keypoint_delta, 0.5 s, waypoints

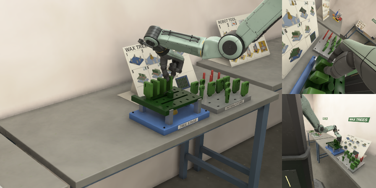R 146 710 1944, 0 100 8, 77 -5 63, 1, tips 19 43 148, 21 72 150, 9 54 76, -14 51 68. Base. Camera 863, 1 38 93, 100 -2 0

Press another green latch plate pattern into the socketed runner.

R500513500503499504496499498t504528489i505473489m500500500r500499501 B500500500
